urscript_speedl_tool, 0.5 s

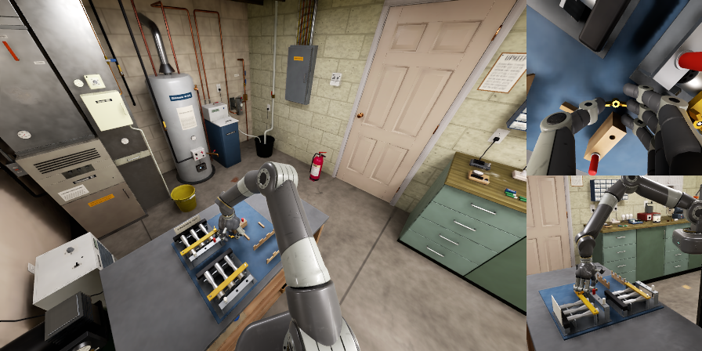R -179 888 591, 0 100 0, -97 0 24, 35, tips 0 -27 174, 30 23 176, 0 31 178, -30 24 177. Base. Camera 924, 0 61 79, 100 0 0

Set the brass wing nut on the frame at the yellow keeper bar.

speedl(in_tool([0.008, -0.006, -0.140, 0.00, 0.00, 0.00]), a=5)
rq_move(221)
set_thumb([0.000, -0.013, 0.005])
set_index([0.000, 0.006, 0.003])
set_middle([0.000, 0.009, 0.005])
set_ring([0.000, 0.006, 0.004])
set_base([0.000, 0.000, 0.000])
